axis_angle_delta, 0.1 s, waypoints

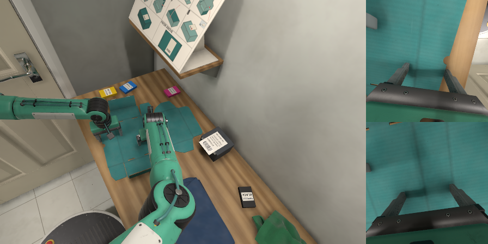R 581 170 17, 6 19 -98, 96 -28 0, 108. L 438 299 15, 5 0 -100, -95 30 -4, 86. Base. Camera 330 -204 803, 46 37 -81, 75 -64 13

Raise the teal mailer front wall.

right position: -0.1 0.0 -0.8; rotation: 0.14 -0.78 -0.61 0.5; gripper: 10.8
left position: -0.1 0.0 0.3; rotation: -0.46 -0.82 0.34 1.0; gripper: 8.4
base: 0.1 0.0 0.0
